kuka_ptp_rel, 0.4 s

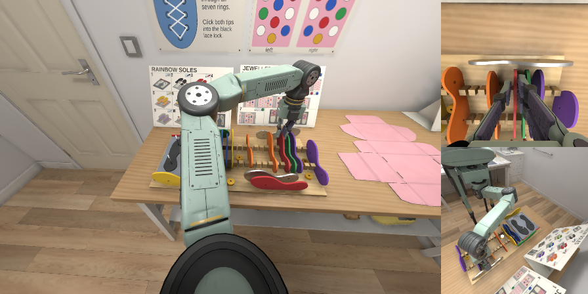R joints -18 110 91 82 70 92 -64, 745 -235 83, 0 0 -100, 0 -100 0, 12. Torso joints 584. Base. Head 3 45. Camera 237 4 496, 71 4 -71, 5 -100 0

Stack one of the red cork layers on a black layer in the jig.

PTP_REL {A1 0.02, A2 -0.04, A3 0.06, A4 -0.02, A5 0.01, A6 -0.03, A7 0.02}
GRIP(0.2)
